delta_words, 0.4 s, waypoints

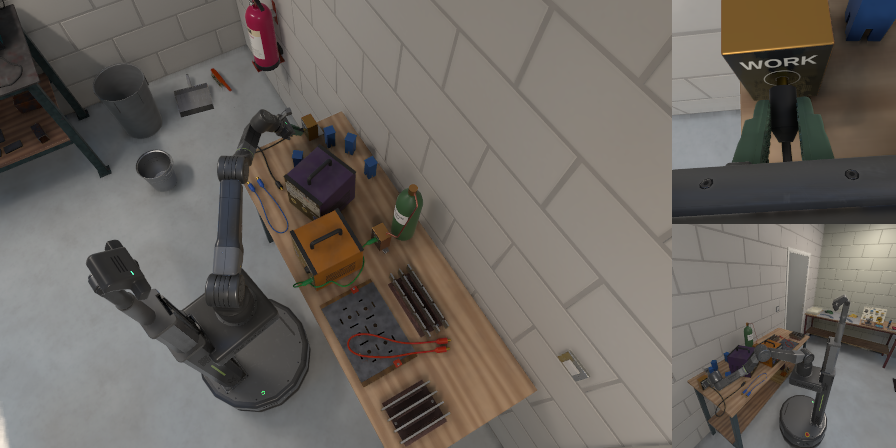R -202 1733 1333, 60 74 32, 47 0 -88, 20. Base. Camera 1793, -2 90 44, 100 2 0

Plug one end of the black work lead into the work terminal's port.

R right 16 up 2 away 8 tipright 1 close 20 B500500500
